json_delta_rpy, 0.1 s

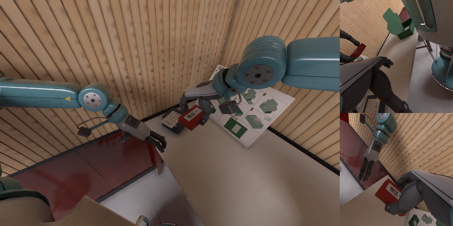R 435 63 1079, 0 0 -100, 41 91 0, 50, tips 15 13 125, 21 77 125, 4 77 125. L 331 210 967, 0 0 -100, -18 98 0, 96, tips 15 29 113, 21 -122 114, 4 -123 115. Base. Head 22 44. Camera 147 30 1361, 67 27 -69, 37 -93 0

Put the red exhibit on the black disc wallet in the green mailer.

{"right": {"position": {"x": -4.9, "y": 0.0, "z": 10.5}, "rotation": {"roll": -0.1, "pitch": 0.1, "yaw": 0.2}, "grip": 0.36}}
